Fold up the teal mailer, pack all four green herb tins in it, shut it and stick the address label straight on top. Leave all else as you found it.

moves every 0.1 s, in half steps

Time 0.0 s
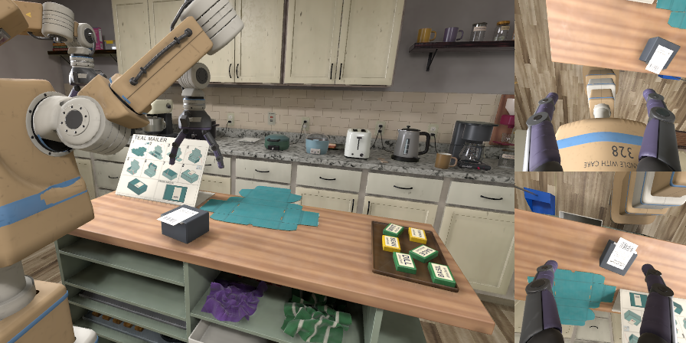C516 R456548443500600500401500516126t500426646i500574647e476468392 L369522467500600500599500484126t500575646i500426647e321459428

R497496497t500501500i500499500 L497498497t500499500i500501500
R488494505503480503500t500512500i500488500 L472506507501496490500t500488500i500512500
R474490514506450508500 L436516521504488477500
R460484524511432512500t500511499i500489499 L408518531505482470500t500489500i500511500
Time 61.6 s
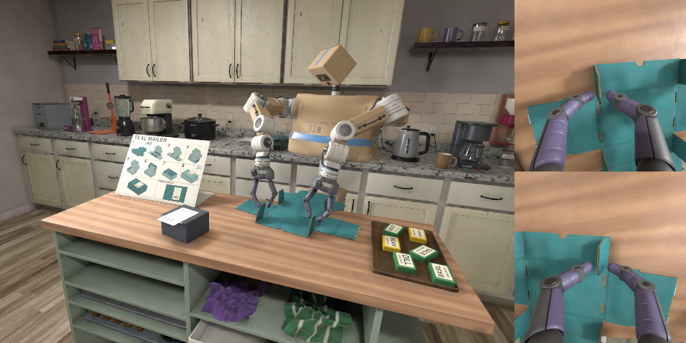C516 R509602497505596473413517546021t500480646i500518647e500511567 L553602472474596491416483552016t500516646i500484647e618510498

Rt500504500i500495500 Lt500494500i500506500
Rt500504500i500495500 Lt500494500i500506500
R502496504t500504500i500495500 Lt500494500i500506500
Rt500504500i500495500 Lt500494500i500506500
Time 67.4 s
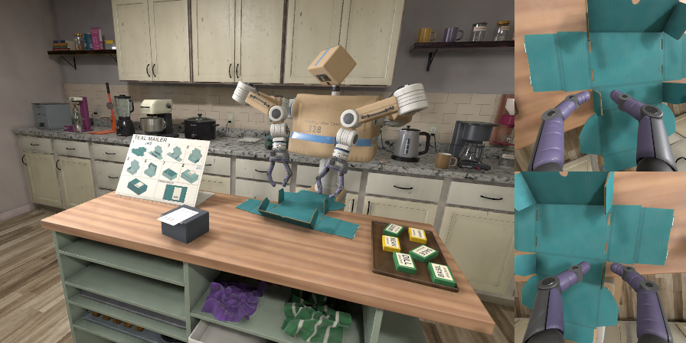C516 R527592534502595467412517545030t500477646i500523646e486499580 L572592508471595485417483553030t500523646i500477647e632500493

R509498514507500498500 L507498517e492498503
L502500504501500499500
hold
hold
R503498503
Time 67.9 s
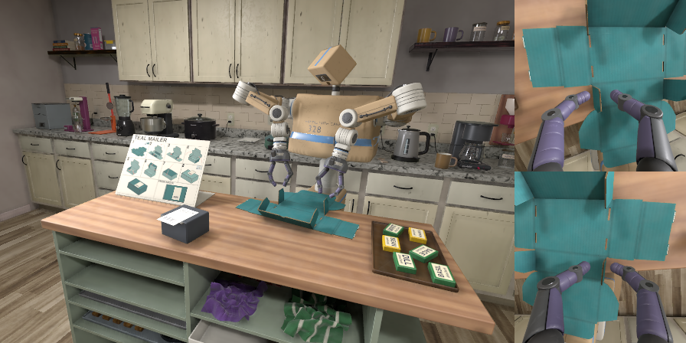C516 R527592534502595469412517545030t500477646i500523646e486499580 L572593509472595486417483553030t500523646i500477647e631500494

R502502504t500505500i500495500 L501500501t500495500i500505500
R503516505 L502516504
R503532508500502500500 L502532507500502500500t500495500i500505500
R502540510t500505500i500495500 L501540508t500495500i500505500
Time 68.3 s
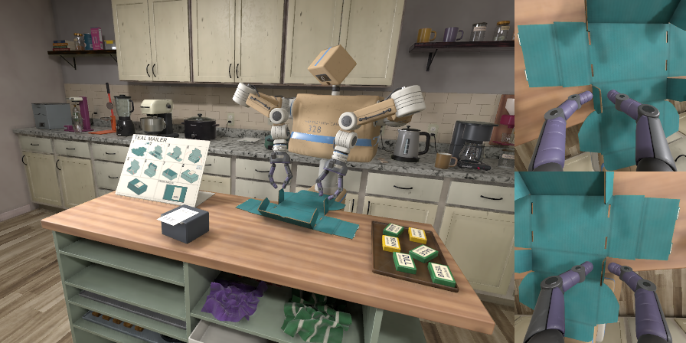C516 R528596535502595469412517545021t500481646i500519646e486502579 L572597510472595486417483553021t500519646i500481647e630503493

R502538510i500495500 L501538508t500495500i500505500
R503524508t500505500 L502522507t500495500i500505500
Rt500505500i500495500 L503506503t500495500i500505500
Rt500505500i500495500 Lt500495500i500505500
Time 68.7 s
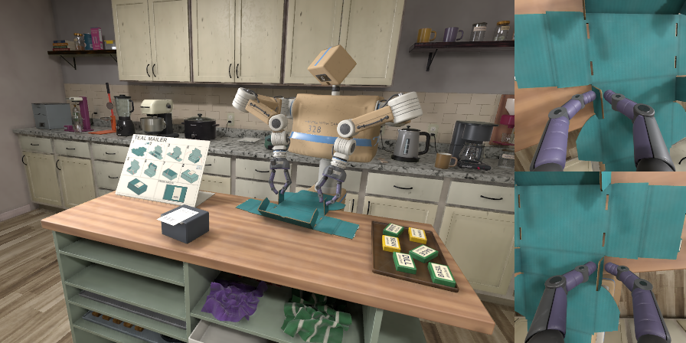C516 R528602536502595469413517546011t500487646i500514646e486506578 L572602511472595486417483554010t500513646i500486647e628507493

Rt500505500i500495500 Lt500495500i500505500
Rt500505500i500495500 Lt500495500i500505500
Rt500505500i500495500 Lt500495500i500506500
Rt500502500i500498500 Lt500495497i500509496
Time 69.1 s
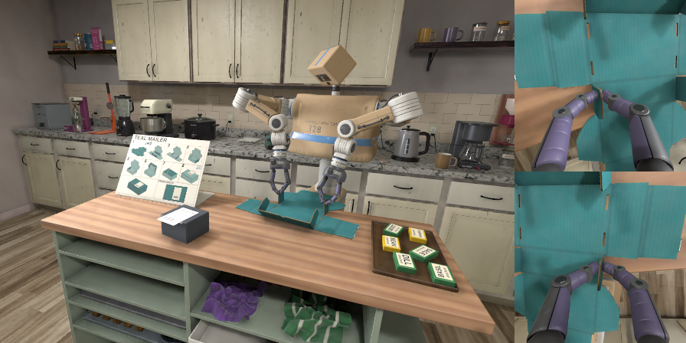C516 R528602536502595469413517546001t500492646i500509647e486506578 L572602510472595486417483554001t500508647i500490648e629507493

R500498500t500510495i500484492 L501498501t500484490i500525485
R498502496504500496500t500521487i500468479 L502502494504500498500t500474482i500538472
R497506492509500492500t500528480i500459468 L505504486511500496500t500471480i500540469
R492504488514500491500i500460470 L507502480515502495500t500472482i500539471
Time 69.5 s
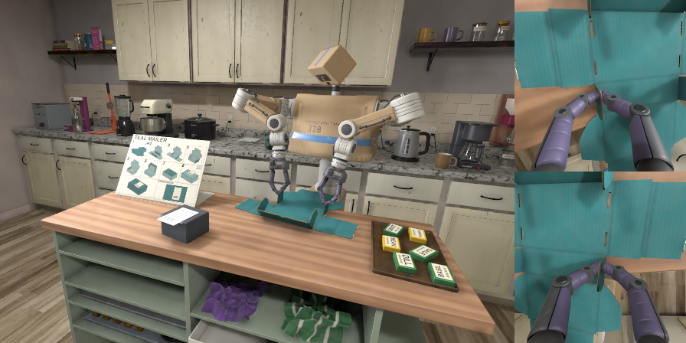C516 R527603535505596472413518546000t500494645i500507645e485507578 L573603509474596490417483553000t500506645i500493645e631508492

R490502484515500489500t500527482 L508504473519502493500
R489504479516500485500i500461472 L508506470521500492500t500473483
R487506478517500483500 L508508467521500492500
R487506478518500486500 L504510471521500492500
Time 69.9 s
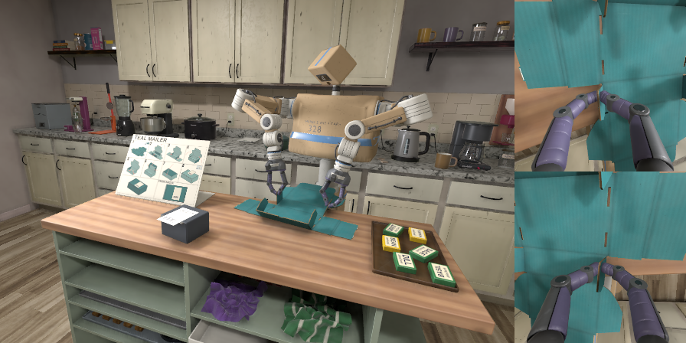C516 R525602532514598484415520549000t500494645i500507645e484507579 L574603503479598505416480550000t500505644i500492646e636509490

R486510477515500486500 L498510472519500493500
R484514475506500490500 L493510475513502498500
R484518475501500493500 L487512478506502502500t500476485i500541469
R487522481498500496500 L482514484502500504500
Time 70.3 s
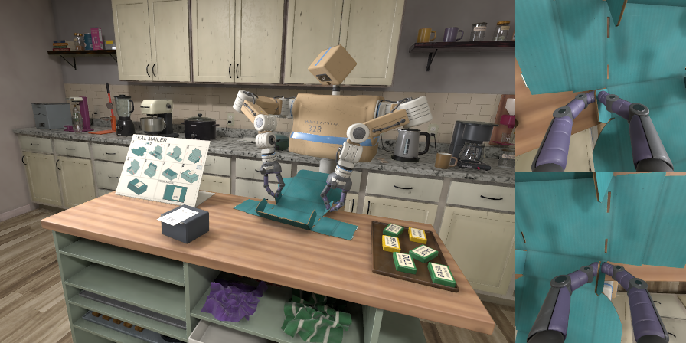C516 R522603527522597491417523550000t500494645i500507645e486509577 L573605498481597515416476548000t500504643i500491646e635511490

R490526484497500497500 L478516489
R492528488497500497500 L474520493500500503500
R495530490 L474524496
R498532493 L479530500t500475484
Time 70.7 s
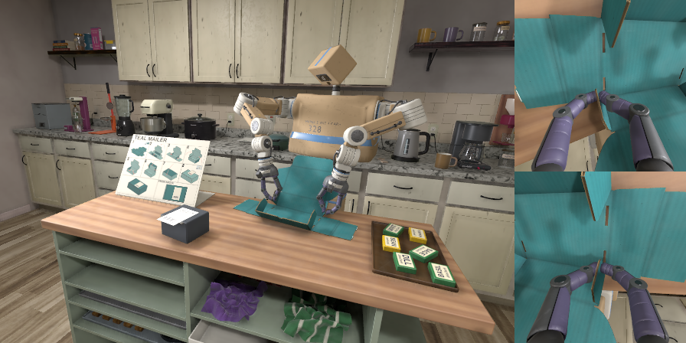C516 R520606523524597490417525550000t500493645i500506644e487512576 L568606495479596516416474547000t500504644i500492646e631513491

R498534496 L483532504
R501534499 L492536506
R501530499 L496532502
R501520501 L500520503t500473482i500539471
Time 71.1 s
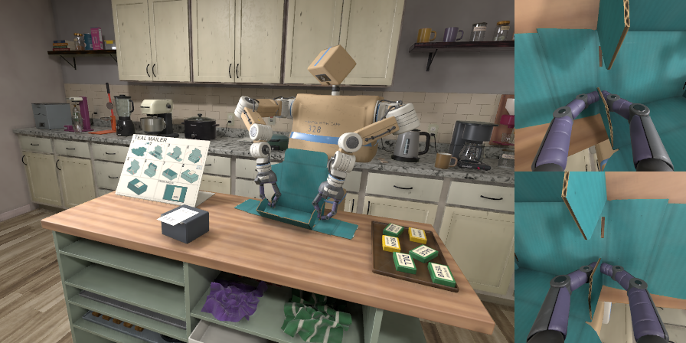C516 R519612521524597491417525550000t500493645i500505644e489516574 L565612494480597516416474548000t500506645i500493645e627517493

L503510505
hold
hold
R504500504 L505500507
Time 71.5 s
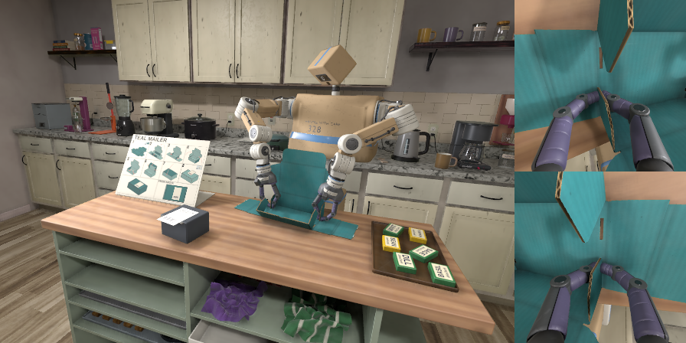C516 R518613521524597490417525550000t500493645i500505644e489517574 L565613494479597516416474548000t500506645i500493645e627517493

R504494504 L503494505
L503494505
hold
R503500503 Li500538472
hold
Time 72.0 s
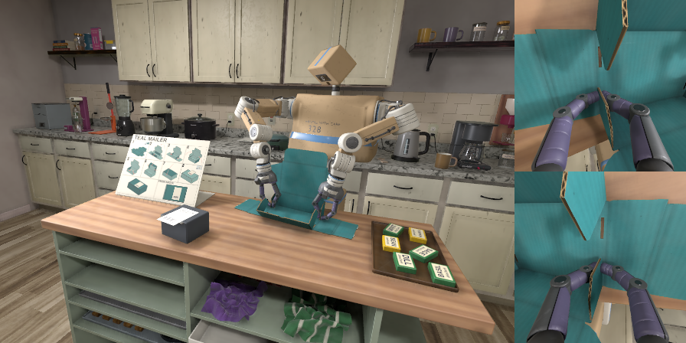C516 R519612521524597490417525550000t500493645i500505644e489516574 L565612494480597516416474548000t500506645i500493645e627517493

B500501499
B496506489
B489516472
B483525457
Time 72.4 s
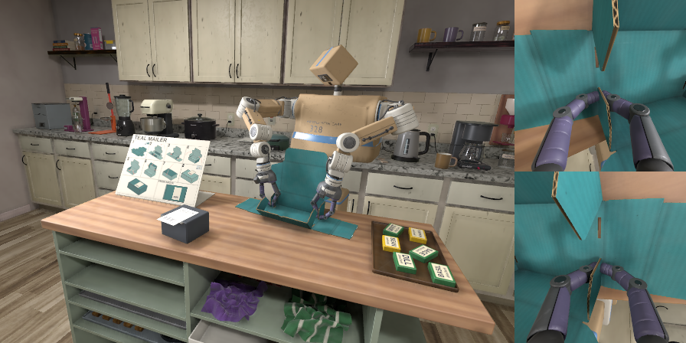C516 R519612525523597489420526554000t500492645i500505644e492516579 L564612496481597517419474553000t500506645i500493645e627517492

B482528451
B483526454
B488518468
Rt500529481i500463474
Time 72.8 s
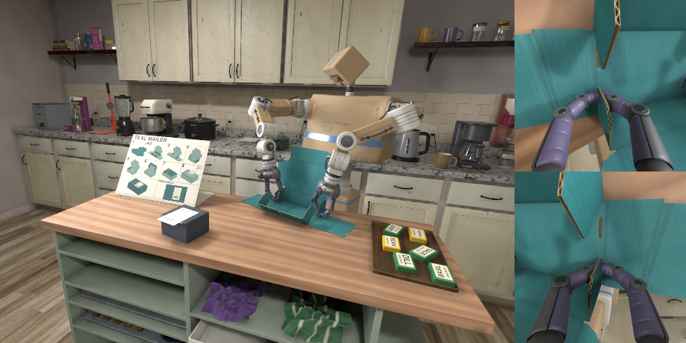C516 R524611535521597486427525563000t500493645i500505644e503516593 L565611501482596519426474562000t500506645i500493645e625517489

hold
hold
hold
L503500503t500472481i500538473
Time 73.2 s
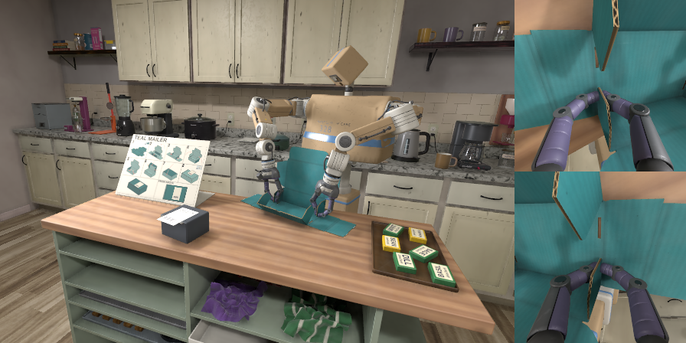C516 R523612535522597486427526563000t500493645i500505644e503516593 L564612501483597519426474562000t500506645i500493645e625517489

hold
hold
R500498503500500500500 L501498501500500500500
R501496501 L501496501
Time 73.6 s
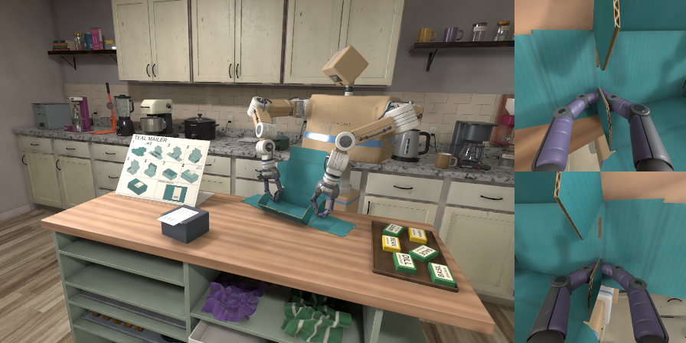C516 R523612535522597487427525564000t500493645i500505644e503516593 L564612501483597520425474562000t500506645i500493645e625517489

Re501504499 Le499506501
Re499508499 Le499508499
R500498503e499510501 Le501510499
Re497510503 Le503512497
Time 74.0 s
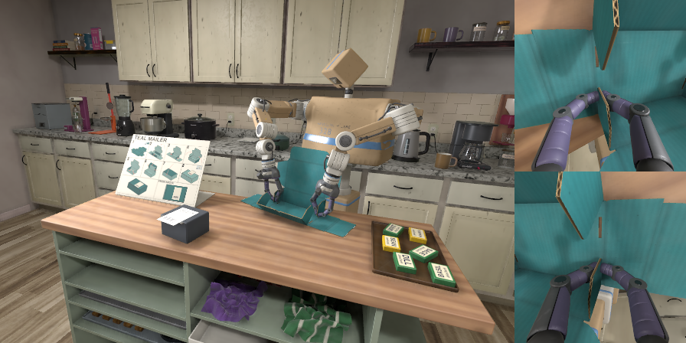C516 R523611535522597486427525563000t500493645i500505644e503517594 L564611501483597520426474562000t500506645i500493645e626517489

Re497514503 L501498501e503514497
Re497516503 Le504514498
Re497516503 Le504516498
Re497518503 Le504518498
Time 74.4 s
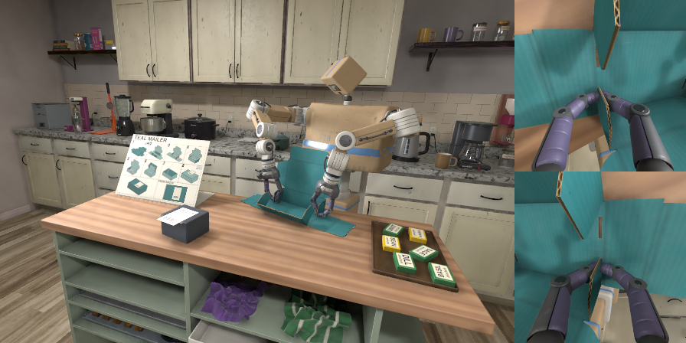C516 R523611535522597486427525563000t500493645i500505644e502519595 L564611501483597519425474562000t500506645i500493645e627520488

Re499516504 Le504516498
Re499518504 Le503518500
Re500518503 Le503520500
Re500516503 Lt500471480i500537474e503518500
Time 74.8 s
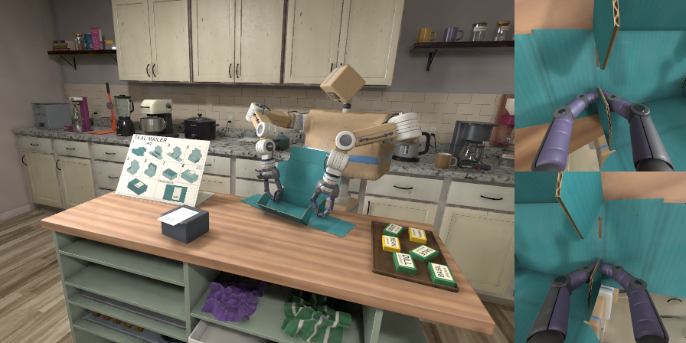C516 R523611535522597486427525563000t500493645i500505644e501523596 L564611501483597520426474562000t500506645i500493645e628523488

R503500503e501516501 L503500503e501516499
Re500514500 Le500512500
Re501510499 Le499510501
hold
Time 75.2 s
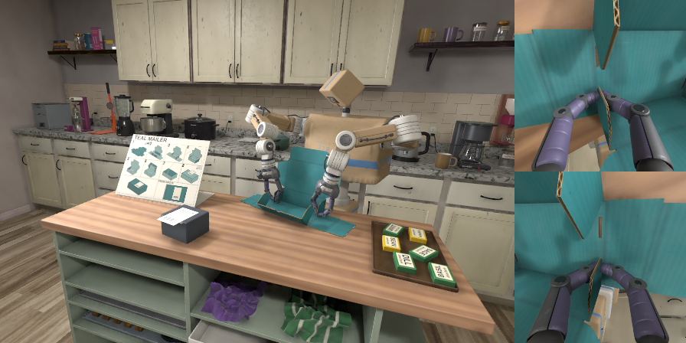C516 R523611535522597486427525564000t500493645i500505644e501525597 L564611501483597519425474562000t500506645i500493645e629526488

hold
hold
hold
Rt500525485i500469480 L502506504
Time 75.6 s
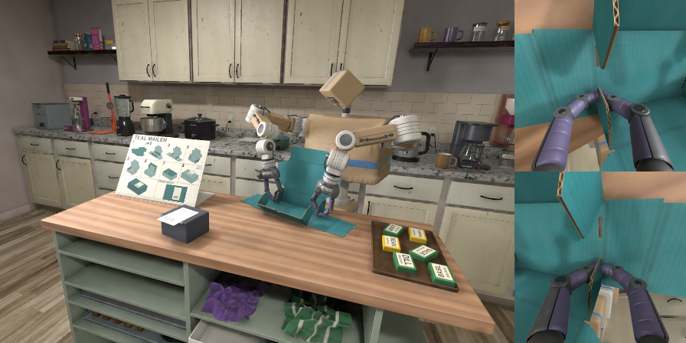C516 R523611535522597486427525564000t500493645i500505644e501525597 L564611501483597519425474562000t500506645i500493645e629526488

Rt500510495i500487494 L502510504
Rt500499500i500501500 L503510503
R501494501t500497500i500503500
R501462501t500496500i500505500
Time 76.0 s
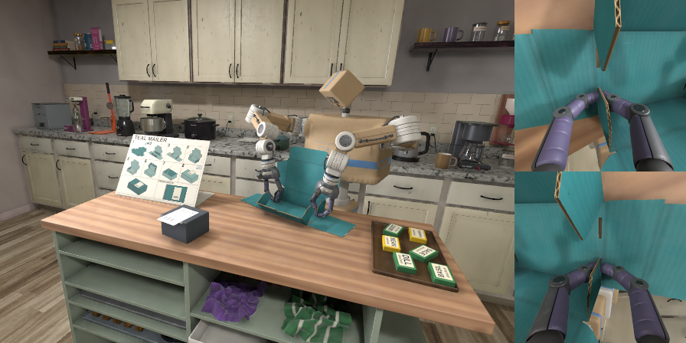C516 R523611535522597487427525563002t500489646i500508644e501525597 L564612501483597519425474562000t500506645i500493645e629526488

R500428503t500484499i500517501
R496416504501506496500t500483500i500519502
R490426505505516488500t500488500i500514502
R476456509511534478500
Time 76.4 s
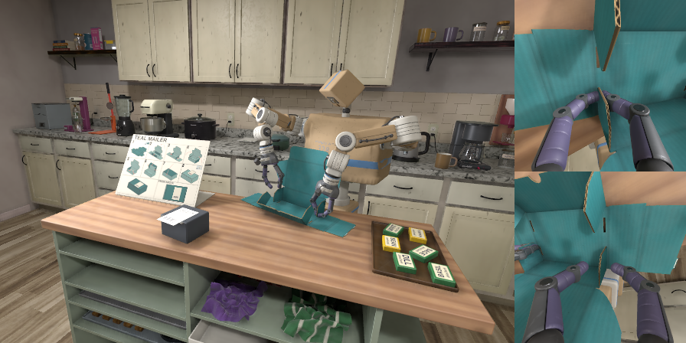C516 R521594536526595486435528570035t500473646i500525646e501517600 L564612501483597519425474561000t500506645i500493645e629526488

R464488511515548468500
R460504512517554462500
R465508509517554462500
R476514506517556462500
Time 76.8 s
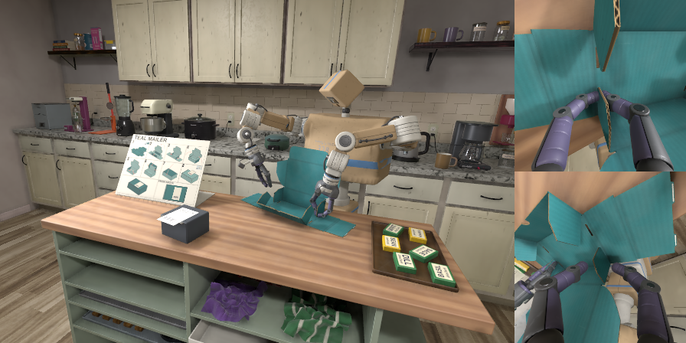C516 R513595537546587483477530593036t500473646i500525646e497523603 L564612501483597519425474562000t500506645i500493645e629526488

R487520499519556461500 Li500537475
R498526493517554462500
R505530488516554464500
R508530488516554464500
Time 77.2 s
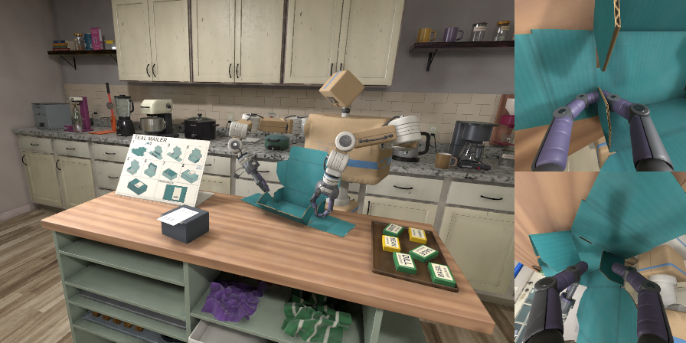C516 R513601535561574472524517596036t500473646i500525646e493536606 L564612501483597519425474562000t500506645i500493645e629526488

R509530490517556462500
R511532488519556461500
R508528488516552464500
R505516494510534480500
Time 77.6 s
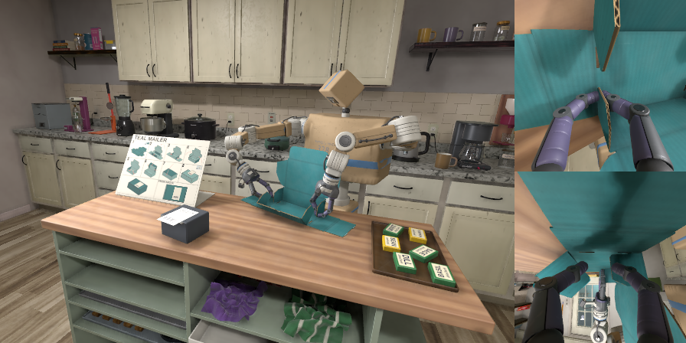C516 R514608532565562456560493579036t500473646i500525646e490551614 L564612501483597519425474562000t500506645i500493645e629526488

R503502500502512494500
hold
R504496501
hold
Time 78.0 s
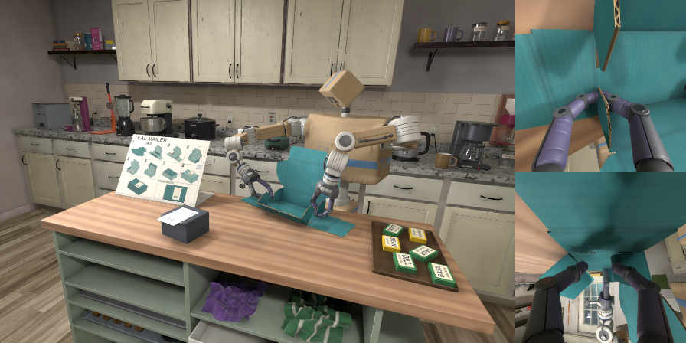C516 R514608532565561454562492578036t500473646i500525646e489553616 L564612501483597519425474562000t500506645i500493645e629526488

Ri500501500
R504498501t500489502i500512502
Rt500463501i500538501
Rt500441491i500557493
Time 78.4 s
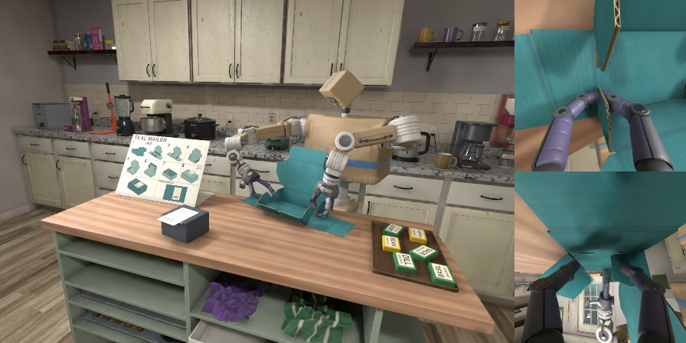C516 R514608532565561454562492578081t500450649i500547649e489553616 L564612501483597519425474562000t500506645i500493645e629526488

Rt500440480i500563480
Ri500545480 Lt500471479i500536476
Rt500481487
hold
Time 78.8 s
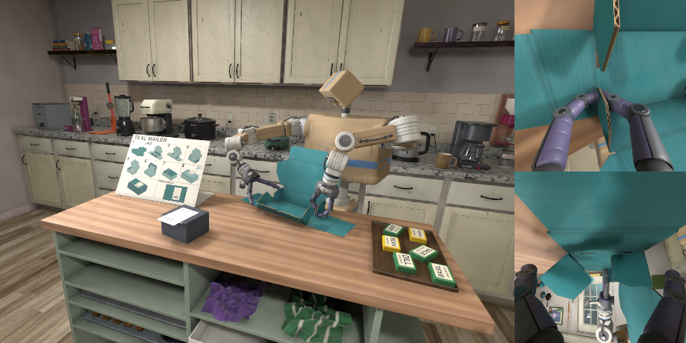C516 R514608532565561454562492578126t500400630i500601630e489553616 L564612501483597519425474562000t500506644i500493645e629526488

Rt500495495
Lt500472479
R507500498t500500499
R519508490 L504506504
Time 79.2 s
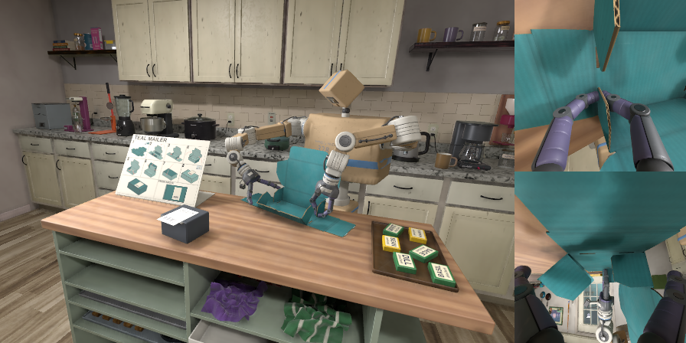C516 R515608531565561454562493578126t500398627i500602629e489553616 L564612501483597519425474562000t500506644i500493645e629526488

R531516482 L504508504
R533518481
R527516484 L506506502
R526516486
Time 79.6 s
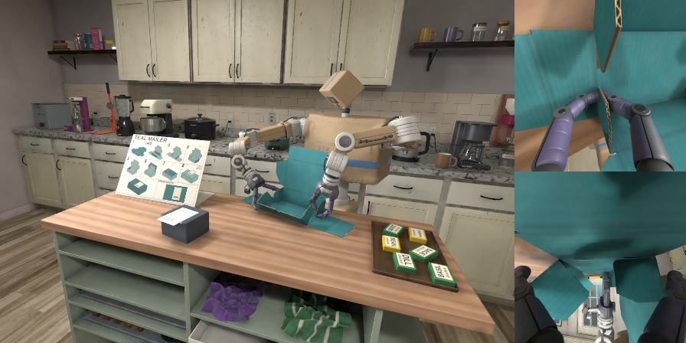C516 R521613527565561454562492578126t500398626i500602629e491557613 L564613501483597519425474562000t500506644i500493645e629526488

R520514486
R514508491
R507500498
Ri500498501
hold
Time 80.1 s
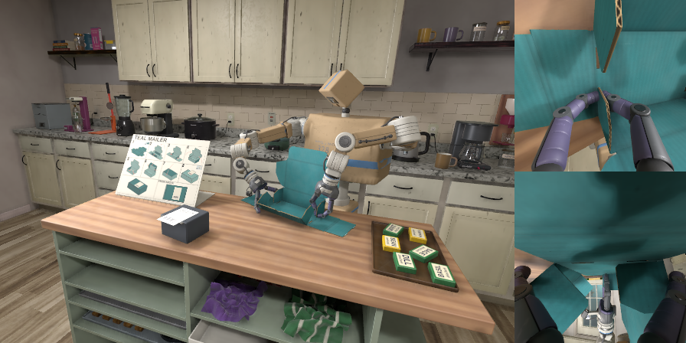C516 R522615525565561455562492578126t500398626i500603628e492558610 L564613501483597519425474562000t500506644i500493645e629526488

R504494501t500505504
R504486504499502501500
R505480507t500505504
R505480510497502503500t500505504
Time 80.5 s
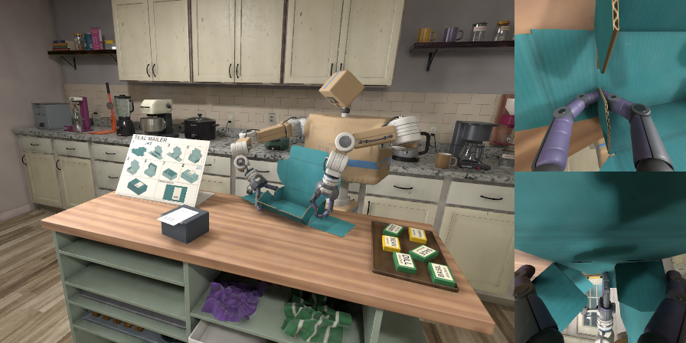C516 R523612526564561454563493578126t500403630i500601630e491558612 L564613501483597520425474562000t500506644i500493645e629527488

R503480508496500504500t500505504
R503484508t500504504i500502499
R503488508497500503500t500504504
R505492510t500504504
